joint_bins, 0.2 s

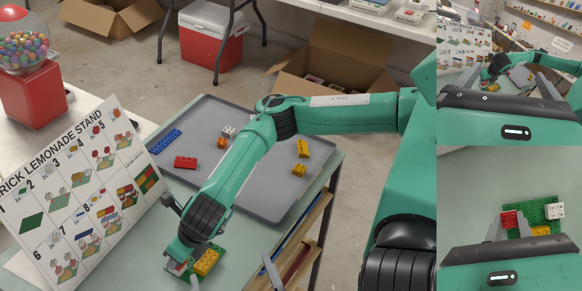R joints 75 -7 -89 86 -127 94 97, 536 182 49, 37 -3 -93, -10 -99 -1, 30. L joints -23 37 64 144 -57 67 -16, 326 342 328, 63 -77 -7, -75 -63 21, 110. Torso joints 585. Camera 118 803 1029, 34 -68 -65, -89 -46 1

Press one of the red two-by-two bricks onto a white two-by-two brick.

127 128 127 127 127 127 128 0 128 128 128 128 128 128 128 255 128
